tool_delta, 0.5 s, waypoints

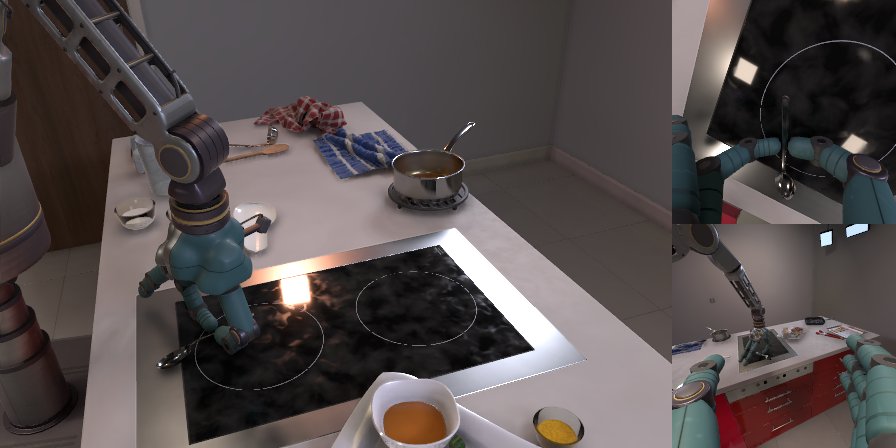R -851 253 599, 99 13 -7, -8 7 -99, 202, tips 0 -119 232, 37 116 235, 0 116 235, -37 116 235. L -237 629 753, -8 99 8, 70 11 -70, 10, tips 0 21 208, 37 -159 211, 0 -17 210, -37 -164 206. Camera 633, -3 49 87, 100 6 0

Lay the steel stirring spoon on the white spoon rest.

R500500500 L501500500499500500490t500497499i500494494m500505499r500500500
